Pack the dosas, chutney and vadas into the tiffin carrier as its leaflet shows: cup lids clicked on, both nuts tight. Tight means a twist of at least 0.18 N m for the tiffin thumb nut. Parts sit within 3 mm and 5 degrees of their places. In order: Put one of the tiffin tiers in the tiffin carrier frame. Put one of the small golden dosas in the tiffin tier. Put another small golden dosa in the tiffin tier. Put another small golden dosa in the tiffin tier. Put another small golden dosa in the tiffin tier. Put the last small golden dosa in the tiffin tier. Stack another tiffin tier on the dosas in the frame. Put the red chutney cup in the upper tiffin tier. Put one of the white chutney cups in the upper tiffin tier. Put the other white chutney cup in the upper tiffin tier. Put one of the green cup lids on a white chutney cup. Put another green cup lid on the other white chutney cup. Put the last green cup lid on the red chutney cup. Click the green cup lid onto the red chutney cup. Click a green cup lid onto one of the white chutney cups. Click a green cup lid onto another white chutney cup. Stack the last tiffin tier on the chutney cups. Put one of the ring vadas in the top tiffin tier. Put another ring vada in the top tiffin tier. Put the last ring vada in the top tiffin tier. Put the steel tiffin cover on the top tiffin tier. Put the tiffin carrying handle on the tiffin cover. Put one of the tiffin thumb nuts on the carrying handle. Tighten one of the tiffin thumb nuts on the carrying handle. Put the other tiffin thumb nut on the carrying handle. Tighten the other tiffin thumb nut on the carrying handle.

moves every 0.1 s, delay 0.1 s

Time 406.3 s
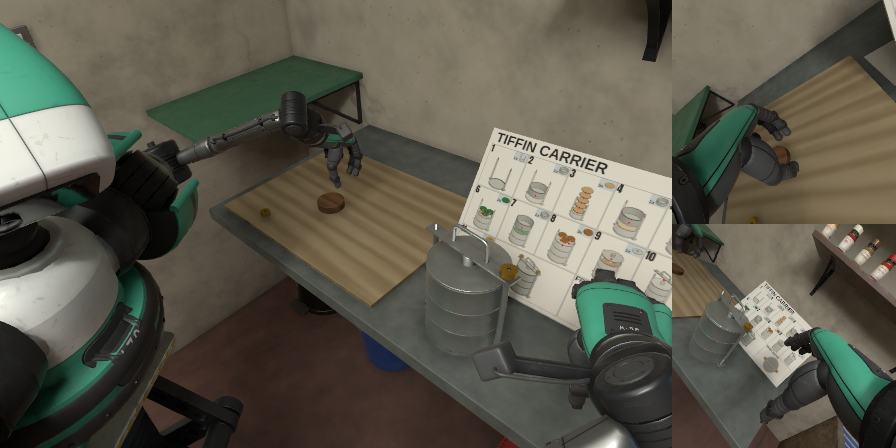C537 R556605331514592536534461586096t515488623i521606624m504606625r487607622l472604602e468600275 L489634474503600503441504419041t515481624i524426626m506425626r490460566l479461559e395614466

L464520537500494500500e465514478
L462521534500494500500e463501480
L460521530500494500500e459484483
L464517522500495500500e462473487
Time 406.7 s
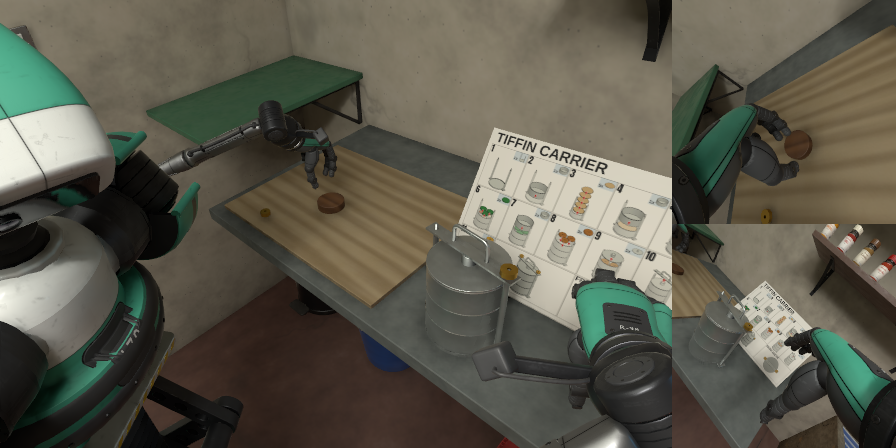C537 R556606331514592536534461586096t515488623i521606624m504606625r487607622l472604602e468600275 L474643489502600503448504415041t515481624i524426626m506425626r490460566l479461559e380618457

L472512513500496500500e469462493
L478509508501497500500e476443499
L480509506500498500500e484424502
L481508506500498500500e495412501
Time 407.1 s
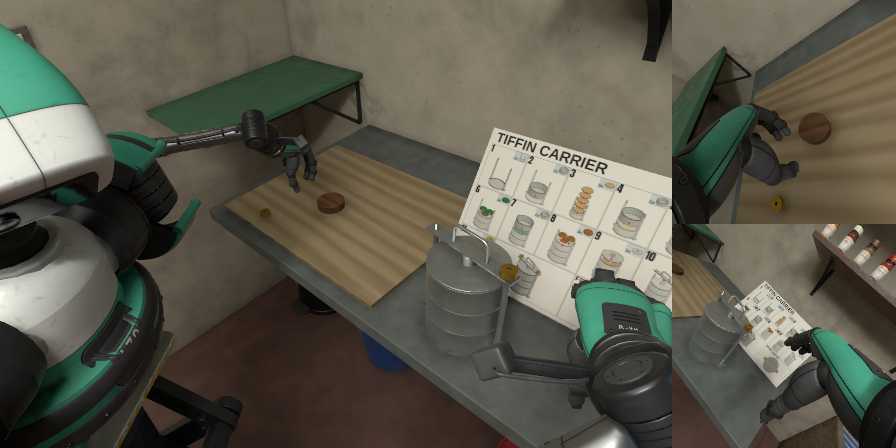C537 R556606331514592536534461586096t515488623i521606624m504606625r487607622l472604602e468600275 L463648495502600504452504412041t515481624i524426626m506425626r490460566l479461559e367602454

L482507505500497500500e509411500
L483507502e522416497
L485505502500498500500e534420494
L485505502e548423492
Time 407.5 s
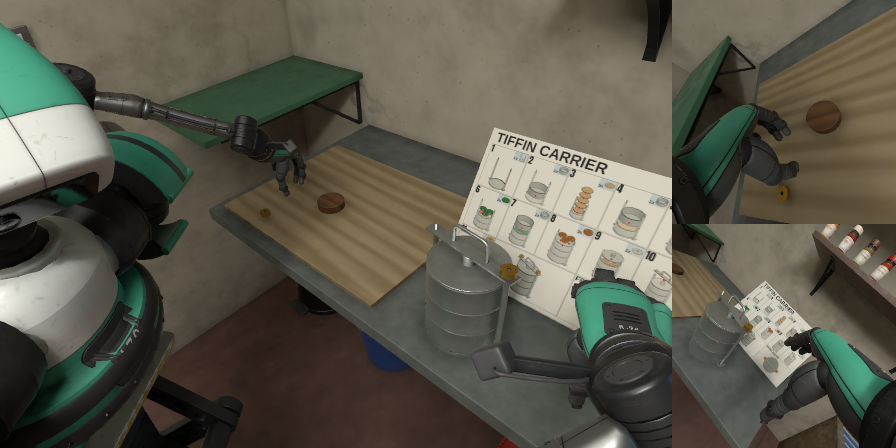C537 R556605331514592536534461586096t515488623i521606624m504606625r487607622l472604602e468600275 L456651496502600504455504411041t515481624i524426626m506425626r490460566l479461559e369567454

L485505502501498500500e562430490
L485507501500498500500e567444489
L485508500499498500500e558464490
L483508500499498500500e549477491
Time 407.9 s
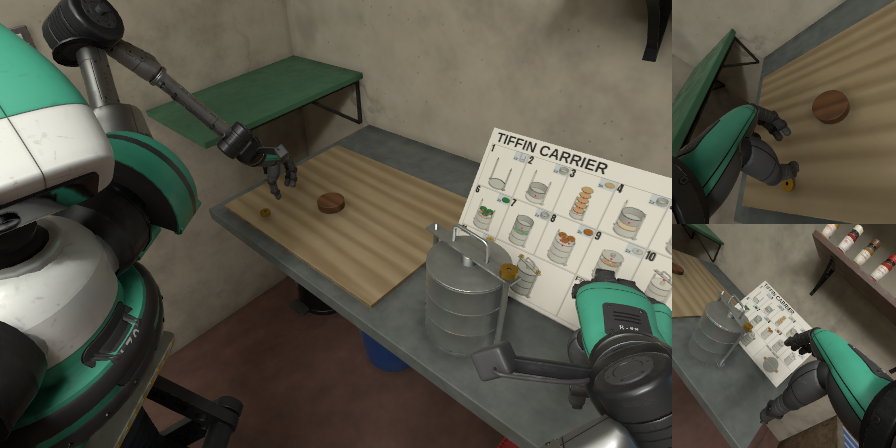C537 R556606331514592536534461586096t515488623i521606624m504606625r487607622l472604602e468600275 L450653497502600505456505410041t515481624i524426626m506425626r490460566l479461559e392539450

L479507500499497500500e534486494
L476507500499497500500e508497499
L477507500500497500500e484505503
L478508500500498500500
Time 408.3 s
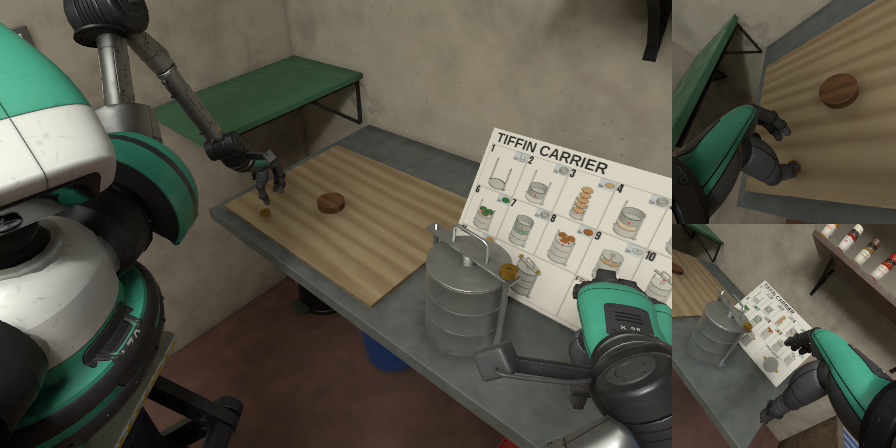C537 R556606331514592536534461586096t515488623i521606624m504606625r487607622l472604602e468600275 L442656497502600504459504409041t515481624i524426626m506425626r490460566l479461559e405533448

L481508501500498500500
L486505501
L494502500500499500500
hold
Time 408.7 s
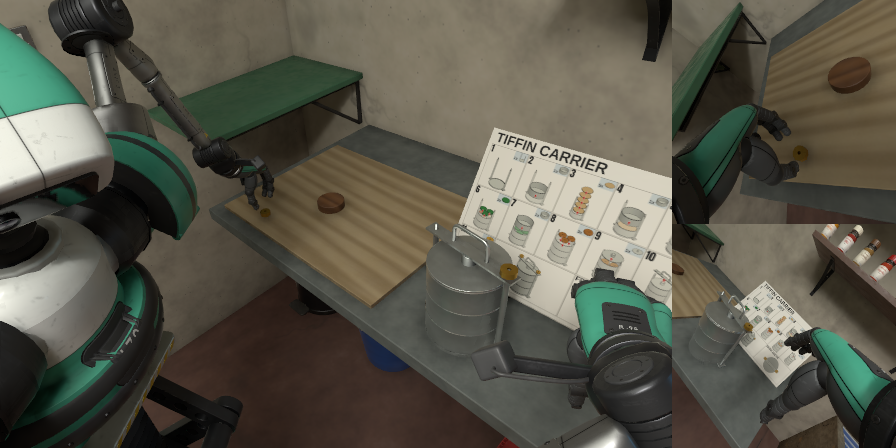C537 R556605331514592536534461586096t515488623i521606624m504606625r487607622l472604602e468600276 L435659497502600504462504408041t515481624i524426626m506425626r490460566l479461559e397536449

hold
hold
L500507500
L500514500
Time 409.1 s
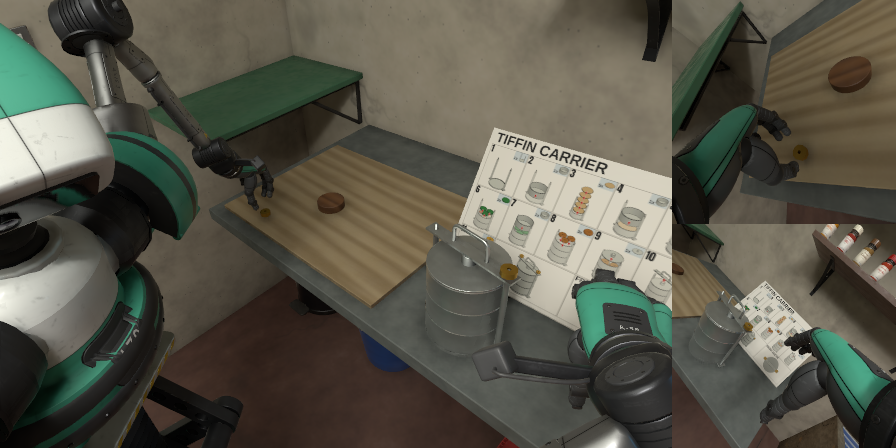C537 R556605331514592536534461586096t515488623i521606624m504606625r487607622l472604602e468600275 L435659497502600504462504408041t515481624i524426626m506425626r490460566l479461559e397536449

L501517499
L501516499
L500514500
L500512500
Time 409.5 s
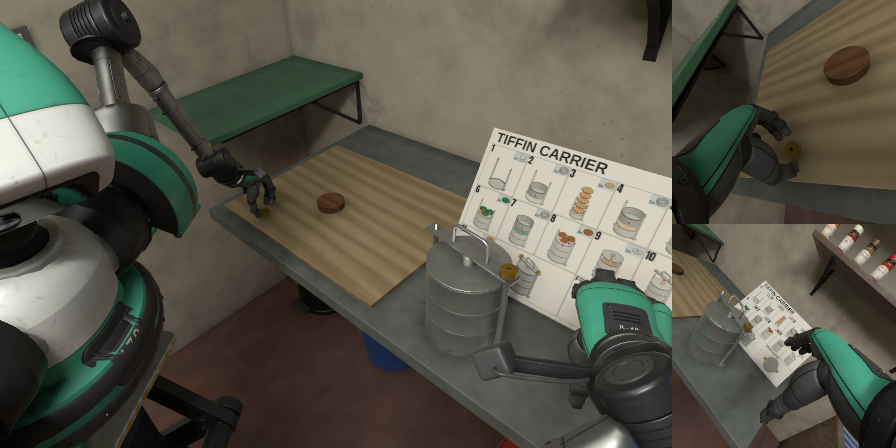C537 R556605331514592536534461586096t515488623i521606624m504606625r487607622l472604602e468600275 L436666496502600503462504408041t515481624i524426626m506425626r490460566l479461559e397541454

hold
L500502499
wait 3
L500500499t500497500i500504500m500503500
Lt500491500i500510500m500509500
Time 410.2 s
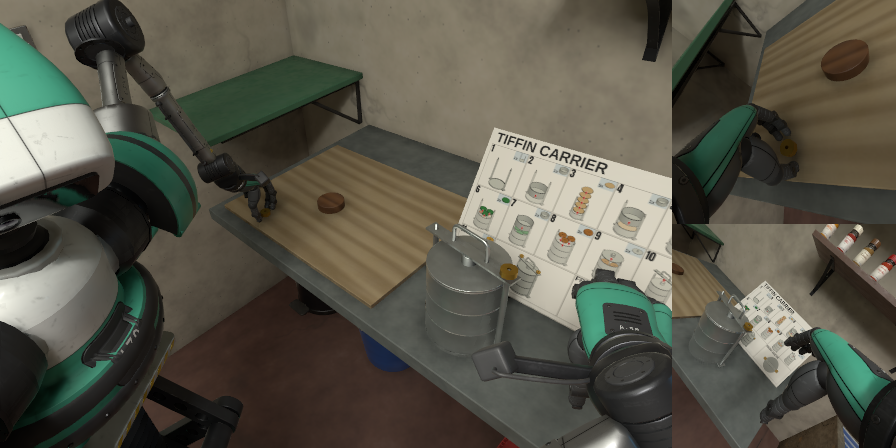C537 R556605331514592536534461586096t515488623i521606624m504606625r487607622l472604602e468600275 L436668496502600504462504408041t515481624i524426626m506425626r490460566l479461559e397544456

Lt500488500i500512500m500512500
Lt500490500i500507500m500506500
Lt500496500i500504500m500505500
Lt501488496i498509497m500506497r500500499l500500499
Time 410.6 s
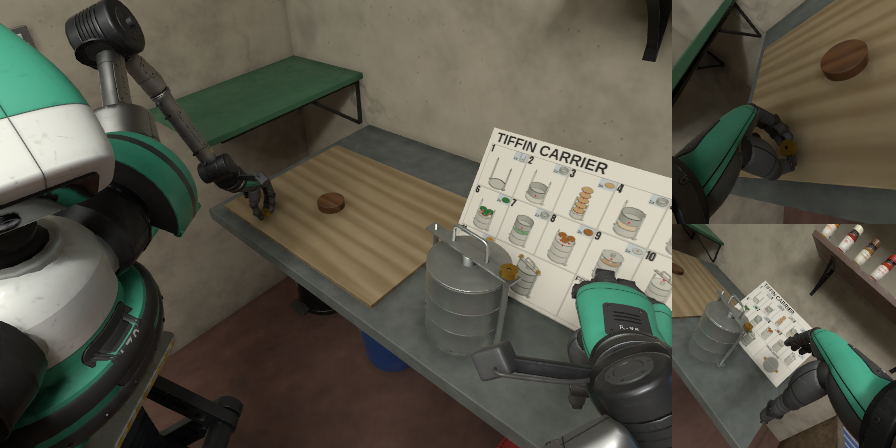C537 R556605331514592536534461586096t515488623i521606624m504606625r487607622l472604602e468600275 L436668496502600504462504408022t515472625i524435626m506435626r490460566l479461559e397544456

L500499500t503476491i497515494m500512494r500500497l500500497
L502492500t503474490i497515494m500512494l501500497
L506484498500499500500t503476491i498514495m500509496r500500497
L519479493500497500500t502483495i499511497m500505498r500500497l501499498e520481488
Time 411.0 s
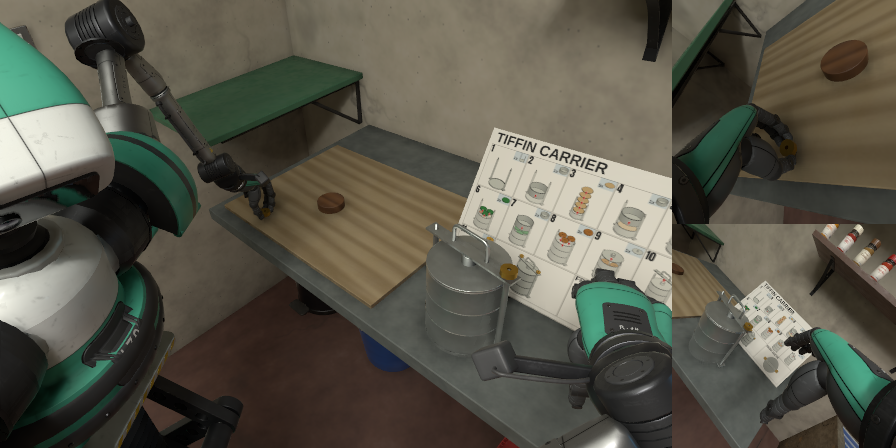C537 R556605331514592536534461586096t515488623i521606624m504606625r487607622l472604602e468600275 L436667496502600503462504408019t515471624i523437625m506438624r490460564l479461557e397543456

L533479488500496500500l501499498
L544481484500495500500t502484495i498510497r500500497l500500498e530485491
L549481483500495500500t502482494i498511496m499507497r500500497l500500498e521491494
L549481482500494500500t503480493i498512496l500500498e516495497
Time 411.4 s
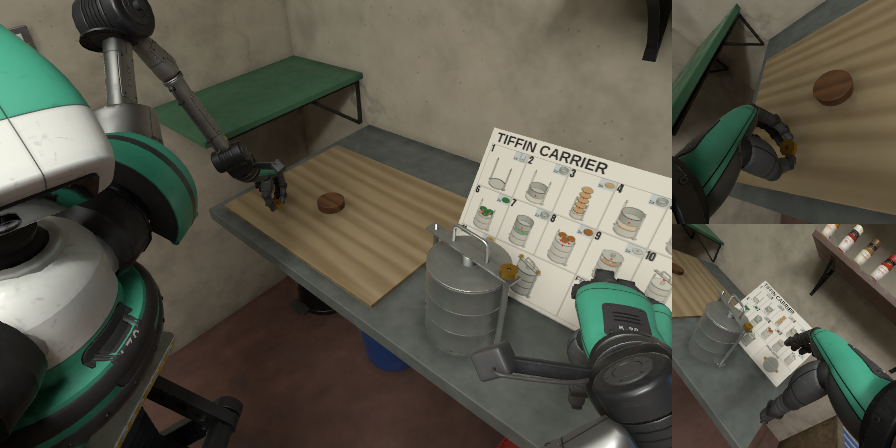C537 R556606331514592536534461586096t515488623i521606624m504606625r487607622l472604602e468600275 L448659492502600504467504406019t515471624i524437626m506437624r490460561l479460554e407536451

L549480482500494500500t503478493i498513496m500508497r500499498l500499498e509501502
L549481481500494500500t503478492i497514495m500509497e500511511
L549481482500494499500r500499498l500499499e494522520
L549481482499494499500r499499499l500499499e500526523
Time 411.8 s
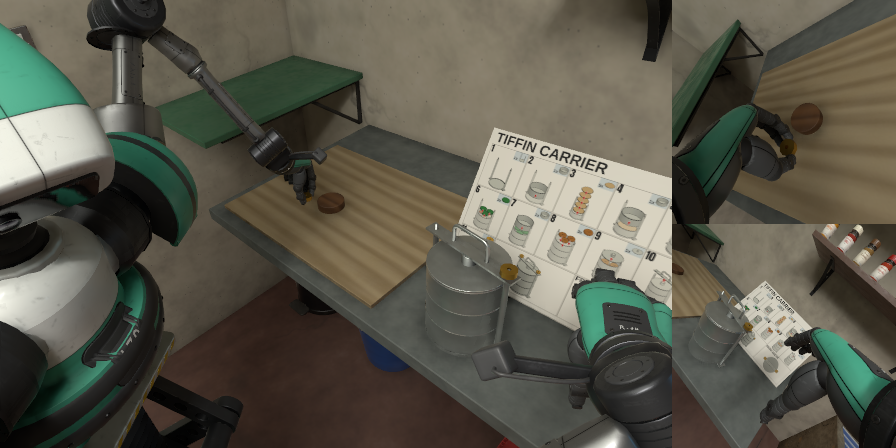C537 R556605331514592536534461586096t515488623i521606624m504606625r487607622l472604602e468600275 L468651485501600504475504403019t515470624i524436626m506437625r490459558l479459552e411536452

L549481482499494500500
L549481482500494500500
L549482482500495500500r500498499
L550481482500495500500
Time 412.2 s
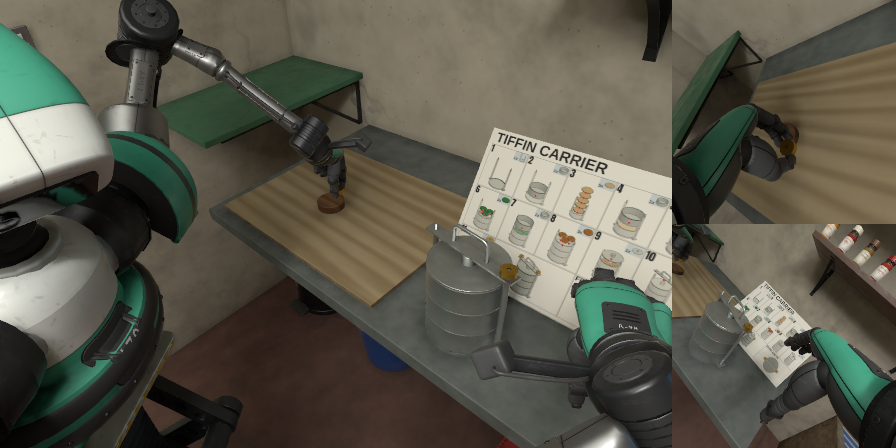C537 R556605331514592536534461586096t515488623i521606624m504606625r487607622l472604602e468600275 L488643477501600504483504401019t515470624i523436626m506437625r490459557l478458551e415546460

L549481481500494500500e535529511
L547481480500494499500e537529507
L544480479500494499500e538523501
L538479472500494499500e539507491
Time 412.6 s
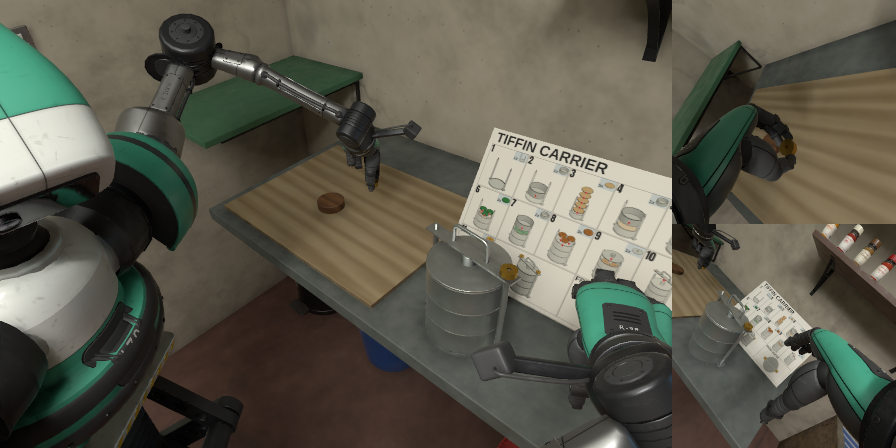C537 R556606331514592536534461586096t515488623i521606624m504606625r487607622l472604602e468600275 L508636470500600504492504400019t515470624i523436626m506437625r490457556l478458551e429557465

L531478463500494499500e540489479
L523478453500494499500
L516479449500495499500
L512480448500495499500
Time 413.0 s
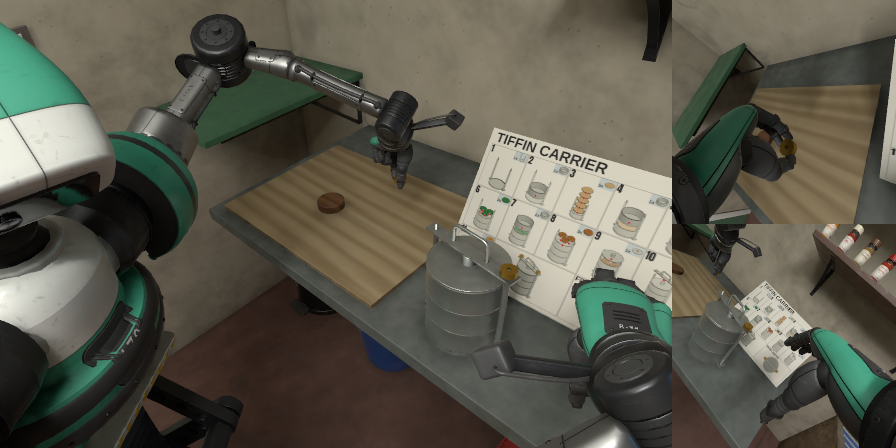C537 R556606331514592536534461586096t515488623i521606624m504606625r487607622l472604602e468600275 L521627456499600504501504400019t515470624i523436626m506438625r490457556l478458551e445555458

L511481448500495499500
L511483447499495499500
L511487447499496500500
L511492449e524495469
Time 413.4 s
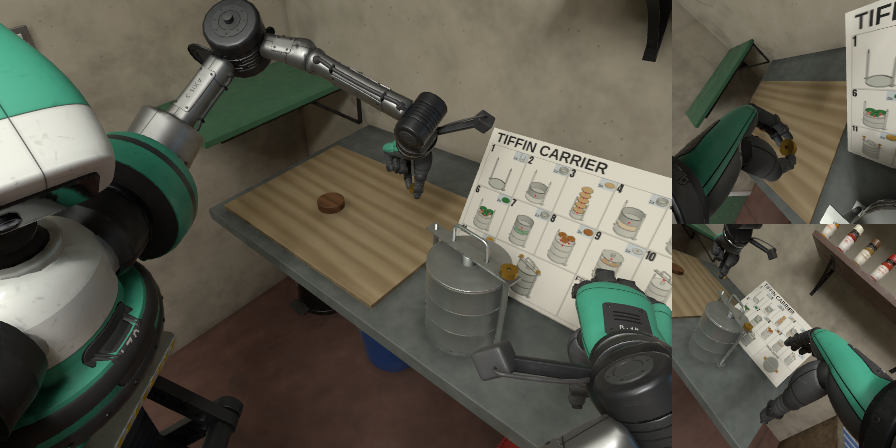C537 R556605331514592536534461586096t515488623i521606624m504606625r487607622l472604602e468600275 L526620434500600504508504400019t515470624i523436626m506438625r490457556l478458551e456548445

L510496453500499500500e523503474
L507499465e517505481
L505500477t502479493m500508497e511506490
L503499489t502481494i499512496m500506497
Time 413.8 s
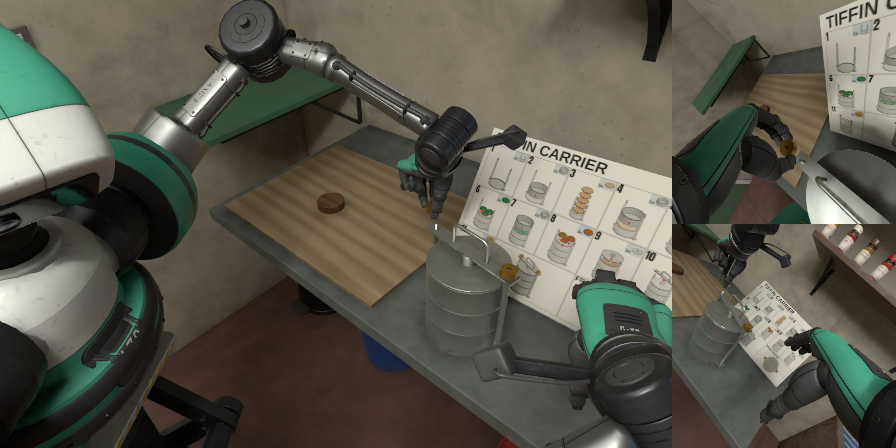C537 R556606331514592536534461586096t515488623i521606624m504606625r487607622l472604602e468600275 L530618415499600505511505401019t515470624i523436626m506438625r490457556l478458551e466548434

Lt501486496i499510497m500504498
L499500500
L499500500
Lt502485495m500505498
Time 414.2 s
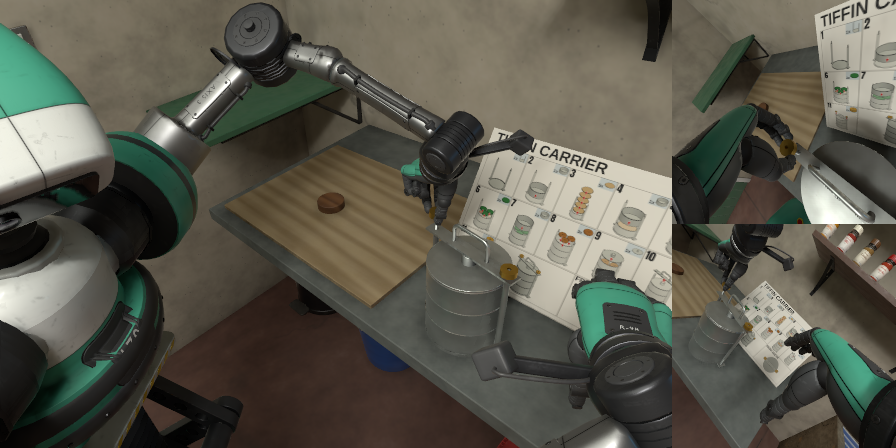C537 R556605331514592536534461586096t515488623i521606624m504606625r487607622l472604602e468600275 L531618413500600504511504401019t514471624i524437626m506437625r490457556l478458551e467549433

L500503500
L499506499
L499505499t503483495i498511497m500506498
Lt503482495m500507498
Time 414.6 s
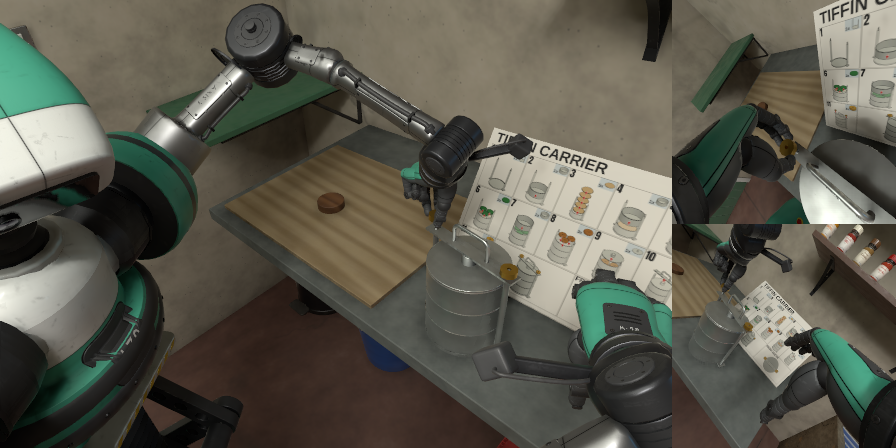C537 R556606331514592536534461586096t515488623i521606624m504606625r487607622l472604602e468600275 L531620412500600504511504401019t514471624i524437626m506437625r490457556l478458551e467549433

Lt503482494i498512496
hold
Lt502484495m500506497
L500501500
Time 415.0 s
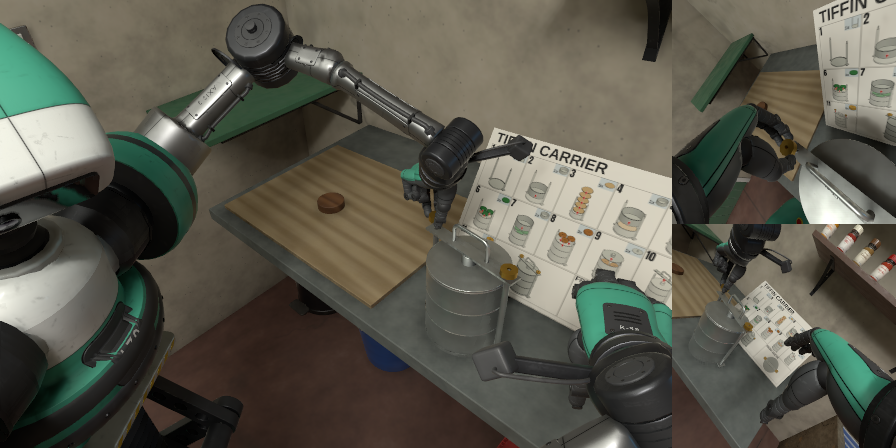C537 R556605331514592536534461586096t515488623i521606624m504606625r487607622l472604602e468600275 L531620412500600504511504401019t514470624i525437626m506437625r490457556l478458551e468549433

L500504500i498510497m500505498
L500505500
L499504500
L499502500
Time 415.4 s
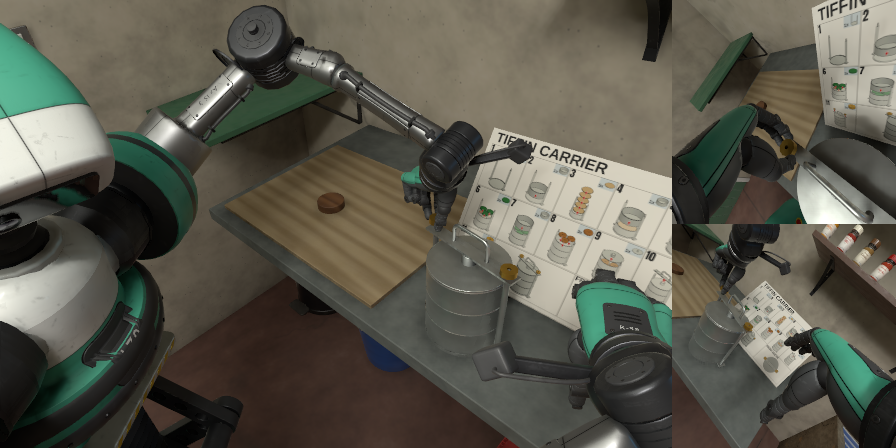C537 R556606331514592536534461586096t515488623i521606624m504606625r487607622l472604602e468600275 L531622412500600504511504401019t514471624i524437626m506437625r490457556l478458551e468550432

hold
L500500500
hold
hold
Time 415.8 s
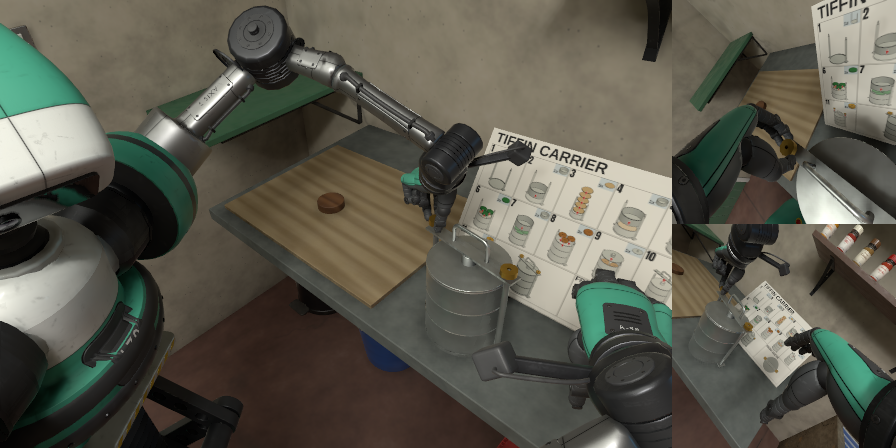C537 R556605331514592536534461586096t515488623i521606624m504606625r487607622l472604602e468600275 L531622412500600504511504401019t514471624i524437626m506437625r490457556l478458551e468550432

L500501500
L499503500
L499503500t503484495
L500502500500502500500
L500501500500517500500t503483495i498512496m499506498e493505516
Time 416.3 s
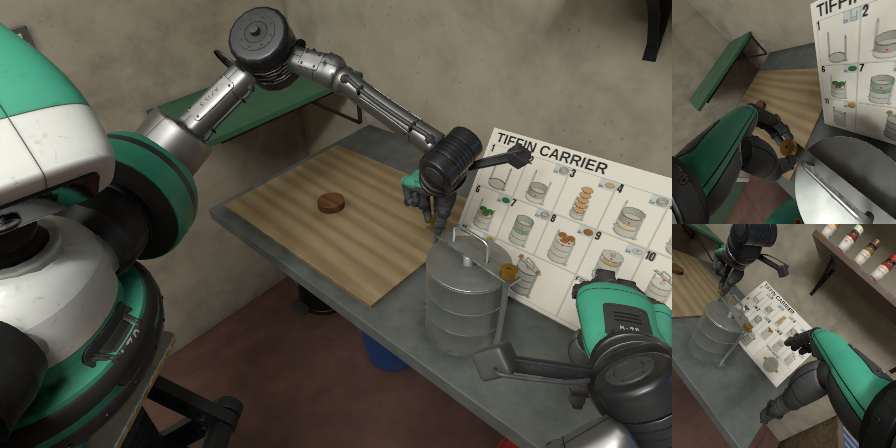C537 R556606331514592536534461586096t515488623i521606624m504606625r487607622l472604602e468600275 L531623412500600504510504401019t515471624i524437626m506437625r490457556l478458551e468550432

L499501500499536500500t503484495i498511496e483508532
L499501501499547500500t503483495i498512496
L500500500500549500500t503480493i497513495m500507497
L500500500500550500500t503476492i497515495m500508497
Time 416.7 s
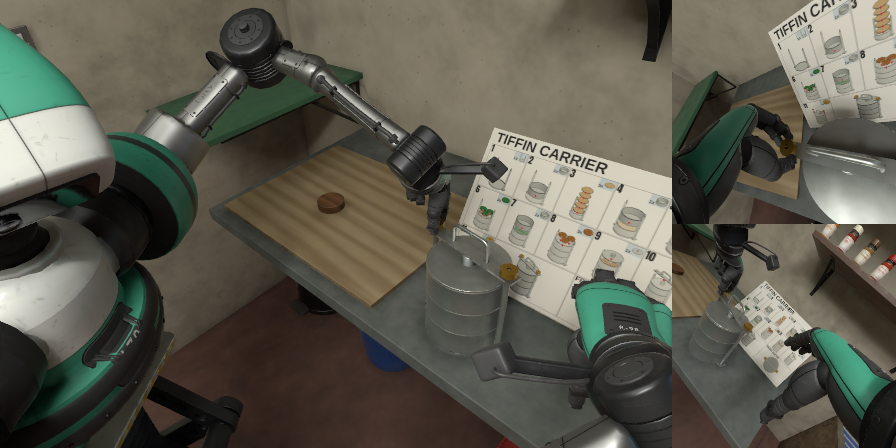C537 R556605331514592536534461586096t515488623i521606624m504606625r487607622l472604602e468600275 L531624413501600503462504407019t516471624i525437625m505438625r490457556l478458551e462552442

L500501499500548500500t503475491i497516495
L499500499500532499500t503474490i498517494m500509496
L500500499500513499500
Lt502477491i497516494m500508496
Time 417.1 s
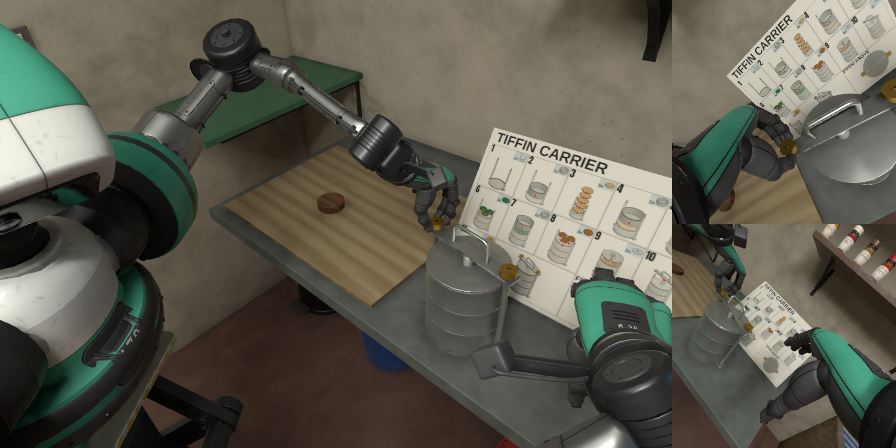C537 R556605331514592536533461586096t515488623i521606624m504606625r487607622l472604602e468600275 L531623413504600503420504440018t516469624i525436626m506438625r490457556l478458551e450558456

L500500498500500500500t502478493m500508497
Lt503479493i497515495m500507497
L500500500499502500500m500508497
L500500501499505501500t504480493
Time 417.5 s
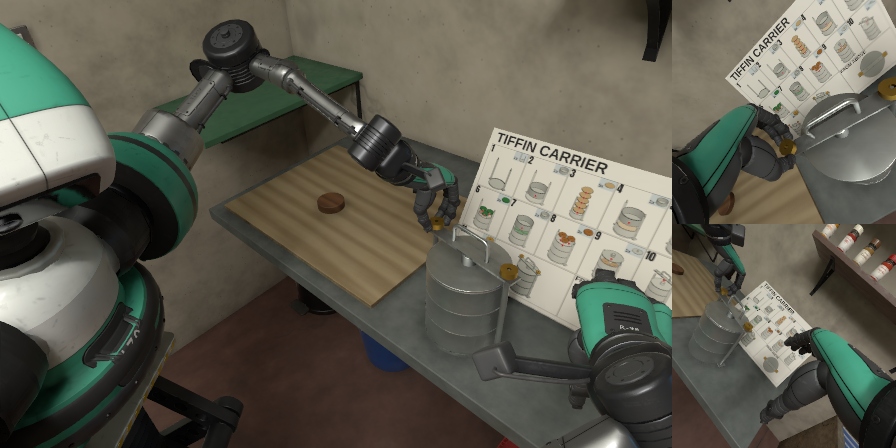C537 R556605331514592536534461586096t515488623i521606624m504606625r487607622l472604602e468600275 L531623413504600503419505441018t514470624i524436626m506437625r490457556l478458551e450559457

L500501502500519501500
L500501501500534500500t503483495i497513496m500506498
L500501501500544500500t502485496i497511497m500504499
L500501501500546500500t502483495i497513496m500505498
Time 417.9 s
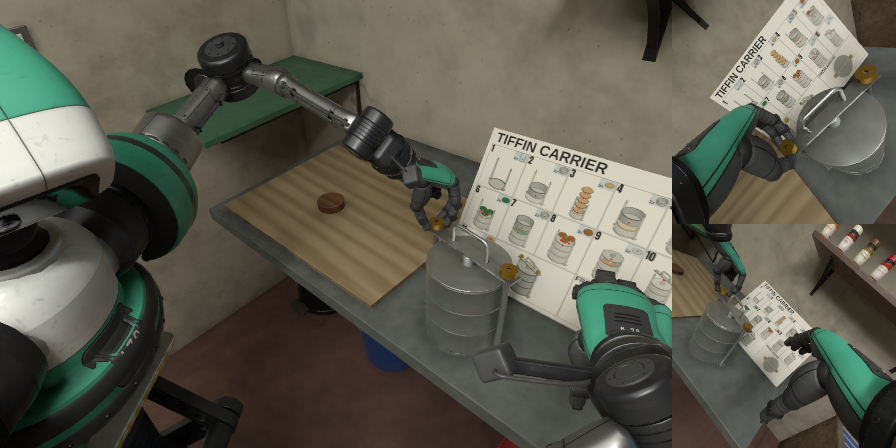C537 R556605331514592536534461586096t515488623i521606624m504606625r487607622l472604602e468600275 L531623413504600502404504471019t515470624i524436626m506437625r490457556l478458551e444565463

L501501500500546500500t502481493i498514495m500506497
L501501500499544500500t501480493i498515495m500507497
L501500500499530500500
L500500500499513500500t502477492i498515495m500508497
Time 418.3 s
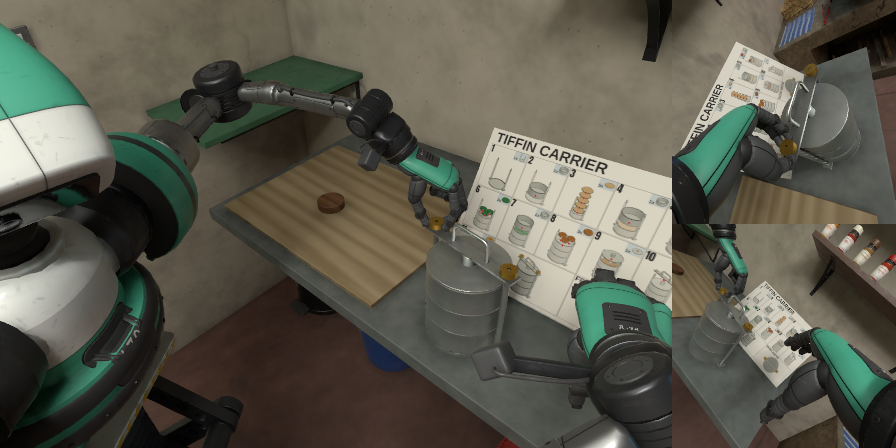C537 R556605331514592536534461586096t515488623i521606624m504606625r487607622l472604602e468600275 L531623413504600499405504532018t515470624i524436625m505438625r490457556l478458551e437578469

L500500500t502479493i498514495m500506498
L500500500500500500500t502484495i498512496m500504499
Lt502488496i498509497m500503499
L499500500t501495499i499503499m500501499
L499499500500498500500t500499500i500499500m500500499
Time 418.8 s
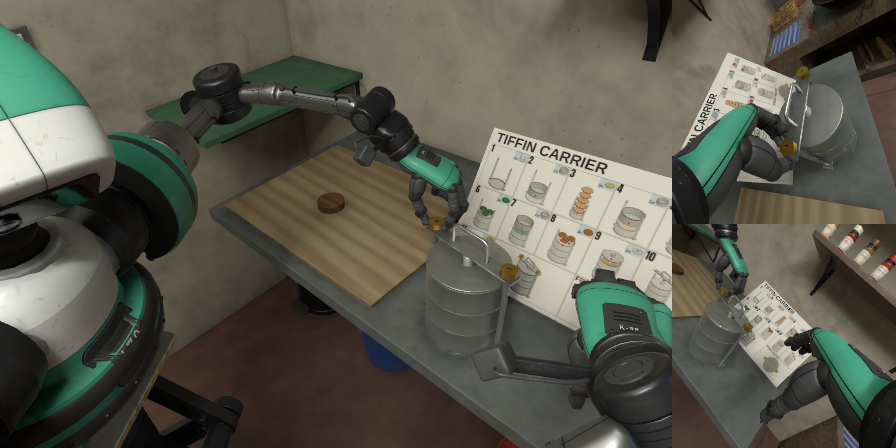C537 R556605331514592536534461586096t515488623i521606624m504606625r487607622l472604602e468600275 L531623413504600499407504538019t515471624i525437625m505438625r490457556l478458551e436579469

L499499499500483500500t500501500i500499500m500499500
L498499499500465500500t500501500i500499500m500499500e507488496
L498499499500453500500t500502500i500498500m500498500
L499499499500447500500t500503500i500497500m500497500
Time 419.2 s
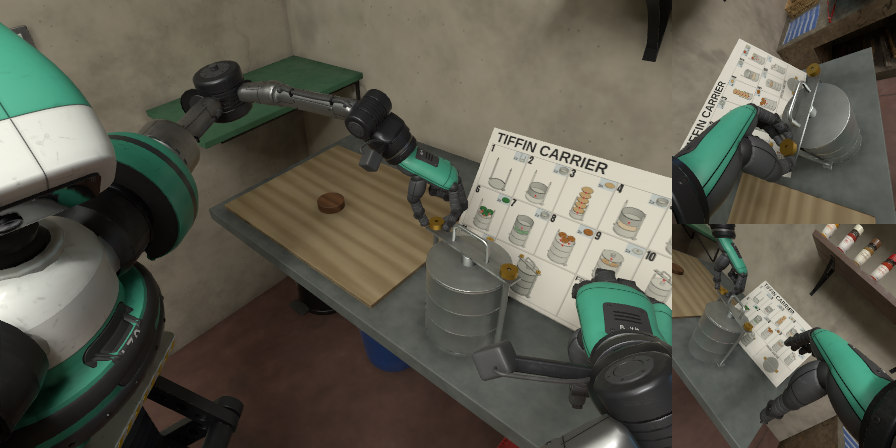C537 R556605331514592536534461586096t515488623i521606624m504606625r487607622l472604602e468600275 L531623413503600500401503515023t514472624i525434626m505435625r490457556l478458551e437577469

L500499499501444500500t500502500
L501499499501443500500
L501499499501442500500m500499500r500501502l500501501
L501499499501441500500t501501500i499500500r500502506l501502505
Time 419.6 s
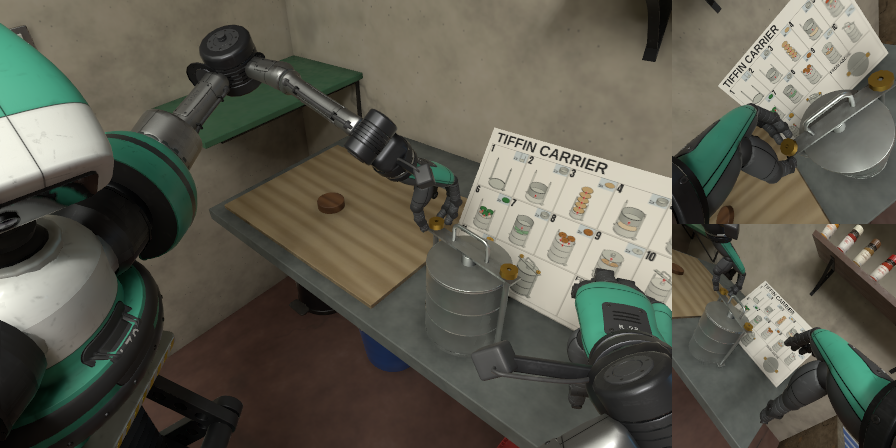C537 R556605331514592536534461586096t515488623i521606624m504606625r487607622l472604602e468599276 L531623413503600502418503442028t514474624i525431626m505433625r490457556l478458551e449559458

L500499499501441500500t501496500i499506499m501504500r500502510l501503509e540487452
L500499498500442500500t501499500
L500500498500452500500t500501500i500505500m501504500
L501499499500473500500t501495499i499501500m500501499l500499500
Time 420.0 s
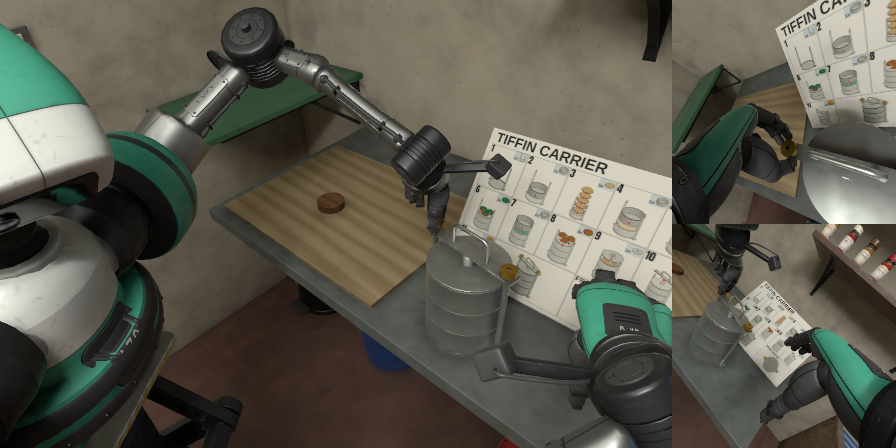C537 R556606331514592536534461586096t515488623i521606624m504606625r487607622l472604602e468600275 L531623413501600504487504401023t515473624i524436625m506435625r490459565l479461559e465552439

Lt502479494i498508497m499508496r500500498l500499498
Lt504466487i497515494m499514493r500500497l501500497
L499499500t504464484i498517493m499517492r500500497l501500497
L499499500500511501500i498518493r500500497
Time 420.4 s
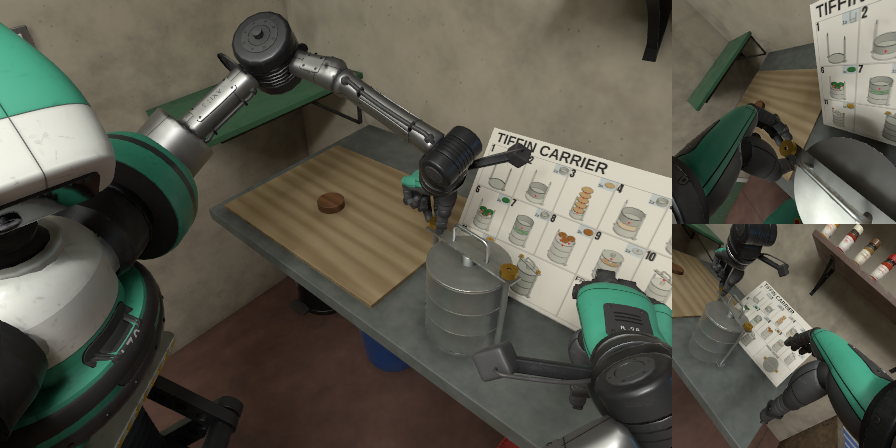C537 R556606331514592536534461586096t515488623i521606624m504606625r487607622l472604602e468600275 L531623412501600504510504401019t515471624i523437625m506437624r490459564l479461558e469553434

L499499501500532501500t503467485m500516493r500500497l500500497
L499499501500550500500t503470487i497516494m500514494r500500497
L498499502500557500500t503473489i497514495m500513495r500500497l500499498
L499500501500558500500t503476491i497512496m499511495r500499497l500499498
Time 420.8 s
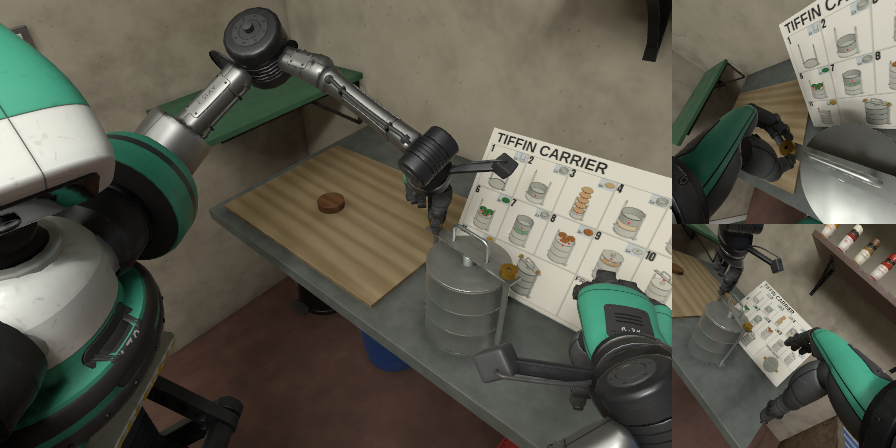C537 R556606331514592536534461586096t515488623i521606624m504606625r487607622l472604602e468600275 L531623412501600503472504404018t515470623i525438625m507437624r490460561l479461555e463552441

L499500501500559500500t502479493i498510497m499510496l500499498e459533551
L499500501500558500500t501481494m499508497r500499498l500499498
L499500502500557500500t501483495i498510497r500499498
L499500501500555500500t500484495i498509497m500507497l500499499
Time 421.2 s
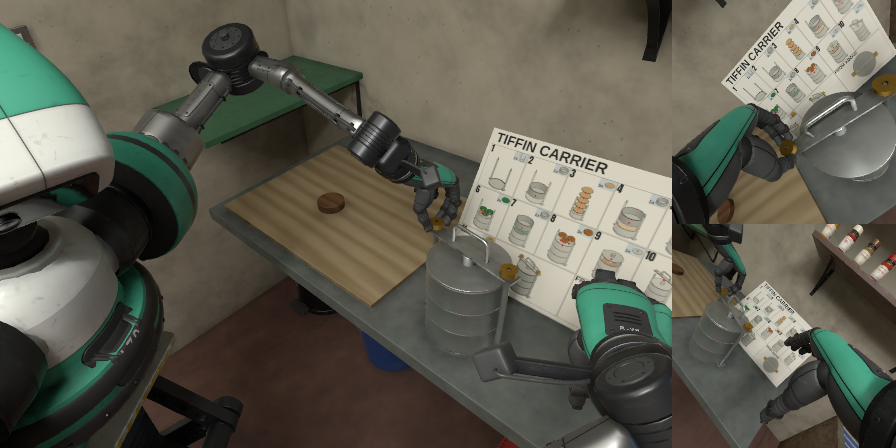C537 R556606331514592536534461586096t515488623i521606624m504606625r487607622l472604602e468600275 L531623413503600502411503455018t515470624i524437625m506437624r490459558l479459552e447563461

L499500501499553500500r499499499
L500500501499548500500t500487496i499508498m500506498
L500500501499531499500t500495499i499503499m500503499r500499500
L500500501499511499500t501501500i500499500m500501500r501500500
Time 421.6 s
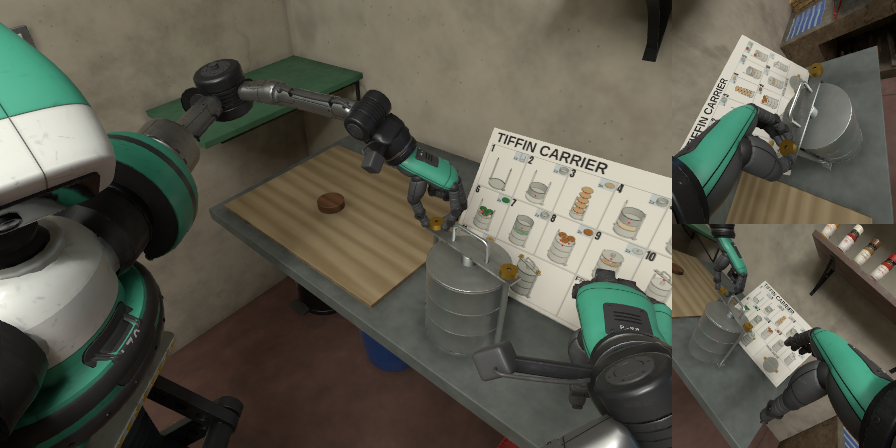C537 R556605331514592536534461586096t515488623i521606624m504606625r487607622l472604602e468600275 L531623413503600500404503527019t515470624i524436625m506436625r490458556l478458551e437578469

L500500501499486500500t501501500m500499500
L499500500500465501500t500502500i500498500m500498500r500501500
L499500500500452500500t500502500i500498500m500498500e516473489
L499500500500447500500t500502500i500498500m500497500
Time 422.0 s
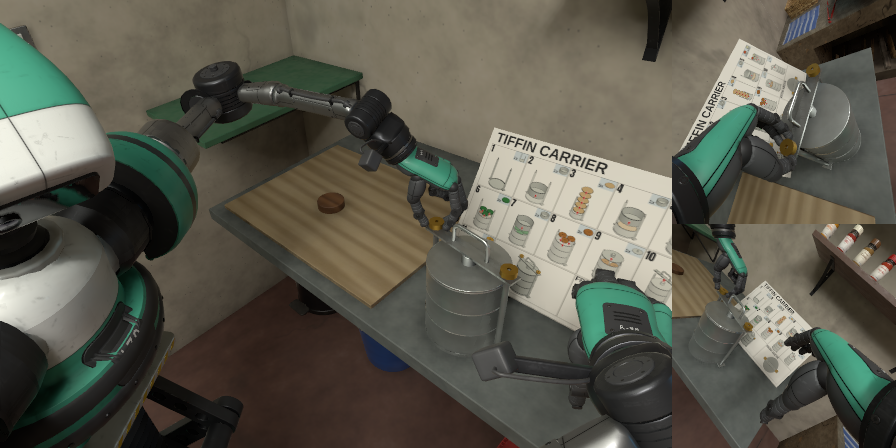C537 R556605331514592536534461586096t515488623i521606624m504606625r487607622l472604602e468600275 L531623413503600500401503515023t516472624i524434625m506435625r491458556l478458551e437577469

L500500499500445500500t500502500m500498500
L501498499501443500500m500499500
L501499498501442500500r500500502l500501501
L500499498501441500500l501502503
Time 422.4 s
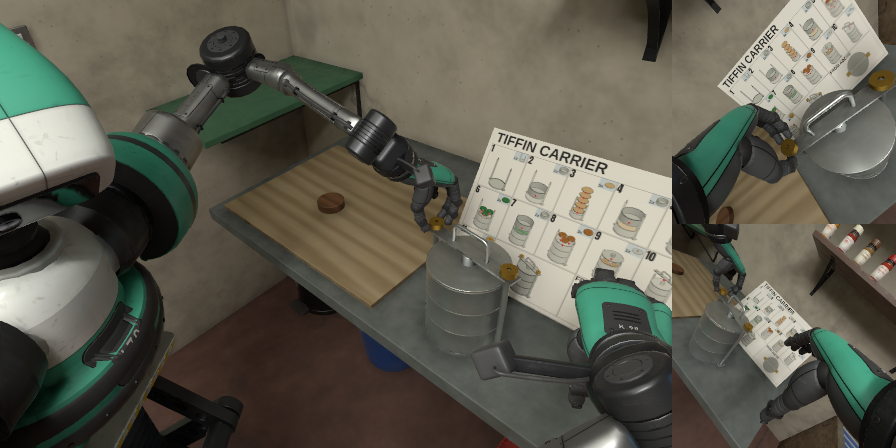C537 R556605331514592536534461586096t515488623i521606624m504606625r487607622l472604602e468600275 L531623413503600502418504442027t515474624i524432625m506432625r490458557l478458551e449559458

L500499498500450500500m500499500r500501505l501502503
L500499497500470500500
L500500498500478501500t500497500i499505500m501504500r500501507l500501506
L500500500500468501500
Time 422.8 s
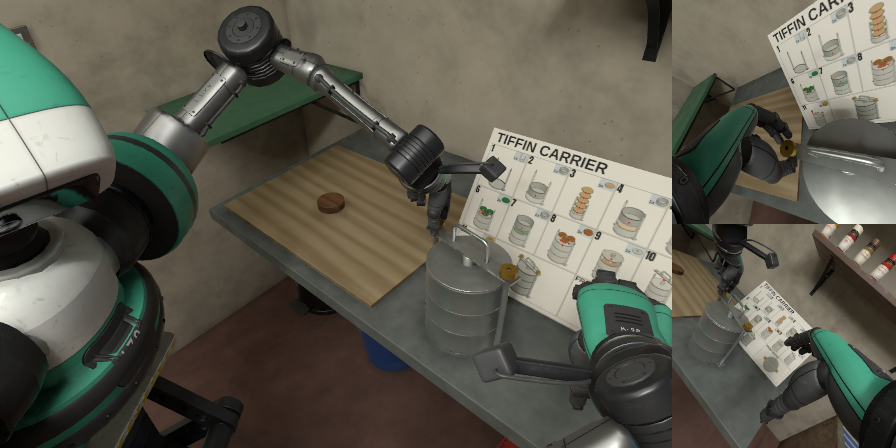C537 R556606331514592536534461586096t515488623i521606624m504606625r487607622l472604602e468600275 L531623412502600504471504404028t515475624i524432625m506432625r490459561l479461554e462551442

L500500499500464500500t500497500i500505500m500504500l500500504
L501500498500478500500t500496499i500503499m500501499
Lt502481495i498510497m499508497r500500498l500499498
Lt503469488i497516494m499515493r500500497l501500497
